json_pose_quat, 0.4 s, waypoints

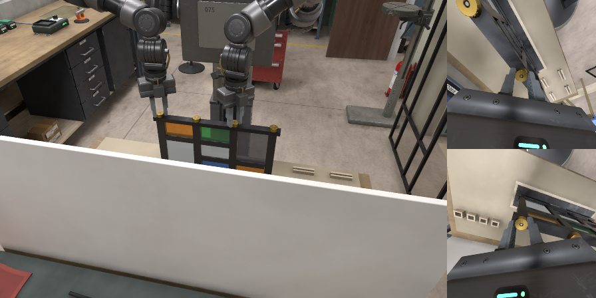R 454 -175 1147, 0 0 -100, -46 89 0, 25. L 468 74 1146, 0 0 -100, -65 76 0, 25. Base. Camera 1343 161 1722, -78 -11 -62, -15 99 1
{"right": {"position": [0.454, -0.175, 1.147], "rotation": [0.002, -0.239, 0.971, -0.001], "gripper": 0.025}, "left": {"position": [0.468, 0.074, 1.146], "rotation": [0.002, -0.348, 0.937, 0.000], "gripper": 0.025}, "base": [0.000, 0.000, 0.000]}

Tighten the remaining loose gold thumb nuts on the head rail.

{"right": {"position": [0.453, -0.175, 1.149], "rotation": [0.002, -0.235, 0.972, -0.001], "gripper": 0.038}, "left": {"position": [0.468, 0.075, 1.148], "rotation": [0.002, -0.348, 0.938, 0.000], "gripper": 0.040}}
